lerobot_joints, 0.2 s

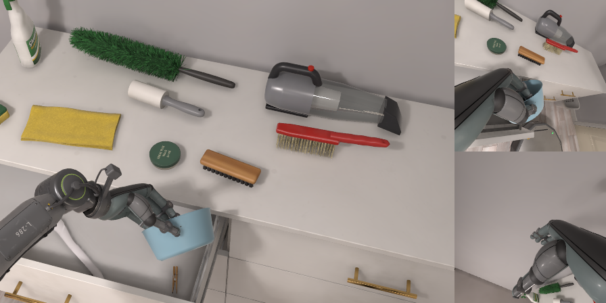R joints 86 9 96 33 -80 107, 696 92 732, 17 98 4, 98 -17 -5, 114, tips 18 -13 147, 25 124 148, 5 125 149, -15 125 145, -33 123 122. L joints -20 87 106 -51 49 -158, 421 489 120, -20 -84 -51, -88 -7 47, 0, tips 19 -49 146, 23 -67 149, 3 -59 148, -15 -60 145, -33 -69 129. Torso joints 733. Camera -72 280 1062, 60 13 -79, 25 -97 3
{"right_j1.pos": 85.5, "right_j2.pos": 8.8, "right_j3.pos": 95.9, "right_j4.pos": 33.4, "right_j5.pos": -79.8, "right_j6.pos": 106.5, "right_grip.pos": 100, "right_thumb_x.pos": 17.7, "right_thumb_y.pos": -12.6, "right_thumb_z.pos": 147.0, "right_index_x.pos": 25.1, "right_index_y.pos": 124.1, "right_index_z.pos": 148.4, "right_middle_x.pos": 4.7, "right_middle_y.pos": 124.6, "right_middle_z.pos": 149.1, "right_ring_x.pos": -14.9, "right_ring_y.pos": 125.1, "right_ring_z.pos": 144.7, "right_little_x.pos": -33.4, "right_little_y.pos": 122.9, "right_little_z.pos": 122.4, "left_j1.pos": -19.7, "left_j2.pos": 86.7, "left_j3.pos": 105.7, "left_j4.pos": -50.7, "left_j5.pos": 48.6, "left_j6.pos": -158.4, "left_grip.pos": 0, "left_thumb_x.pos": 18.8, "left_thumb_y.pos": -48.9, "left_thumb_z.pos": 146.1, "left_index_x.pos": 23.2, "left_index_y.pos": -66.8, "left_index_z.pos": 148.7, "left_middle_x.pos": 3.0, "left_middle_y.pos": -59.5, "left_middle_z.pos": 148.3, "left_ring_x.pos": -14.8, "left_ring_y.pos": -59.8, "left_ring_z.pos": 145.0, "left_little_x.pos": -32.6, "left_little_y.pos": -69.1, "left_little_z.pos": 129.5, "t1.pos": 733.2}

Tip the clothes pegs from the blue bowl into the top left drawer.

{"right_j1.pos": 85.5, "right_j2.pos": 8.8, "right_j3.pos": 95.9, "right_j4.pos": 33.4, "right_j5.pos": -79.8, "right_j6.pos": 106.5, "right_grip.pos": 100, "right_thumb_x.pos": 17.7, "right_thumb_y.pos": -12.6, "right_thumb_z.pos": 147.0, "right_index_x.pos": 25.1, "right_index_y.pos": 124.1, "right_index_z.pos": 148.4, "right_middle_x.pos": 4.7, "right_middle_y.pos": 124.6, "right_middle_z.pos": 149.1, "right_ring_x.pos": -14.9, "right_ring_y.pos": 125.1, "right_ring_z.pos": 144.7, "right_little_x.pos": -33.4, "right_little_y.pos": 122.9, "right_little_z.pos": 122.4, "left_j1.pos": -19.1, "left_j2.pos": 84.1, "left_j3.pos": 95.1, "left_j4.pos": -45.1, "left_j5.pos": 57.6, "left_j6.pos": -157.0, "left_grip.pos": 0, "left_thumb_x.pos": 16.3, "left_thumb_y.pos": -76.1, "left_thumb_z.pos": 133.1, "left_index_x.pos": 23.5, "left_index_y.pos": -47.5, "left_index_z.pos": 140.1, "left_middle_x.pos": 5.5, "left_middle_y.pos": -50.1, "left_middle_z.pos": 143.0, "left_ring_x.pos": -14.8, "left_ring_y.pos": -59.8, "left_ring_z.pos": 145.0, "left_little_x.pos": -32.6, "left_little_y.pos": -69.0, "left_little_z.pos": 129.3, "t1.pos": 733.2}
